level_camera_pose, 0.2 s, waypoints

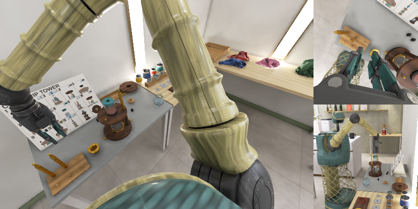R -418 433 277, 1 100 1, 48 -1 88, 25. Camera 669, 0 68 73, 100 0 0
R396608319501600501548499588025

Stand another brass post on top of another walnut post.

R388614312500600500548500588025
